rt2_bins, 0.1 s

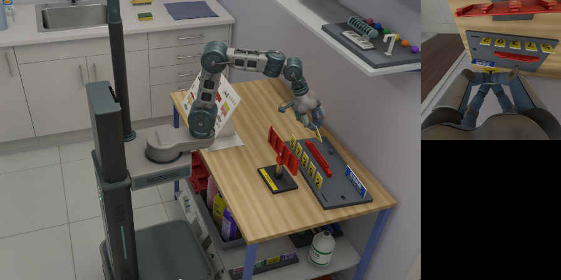R 608 -241 1114, 39 -23 -89, 73 67 14, 5, tips 0 -11 157, 12 0 157, 0 13 157, -13 0 156. Base. Camera -338 -1370 2093, 32 73 -61, 93 -38 4

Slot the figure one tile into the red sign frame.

0 117 143 130 133 134 129 255 128 128 128 128 128 128 128 128 128 128 128 128 128 128 128
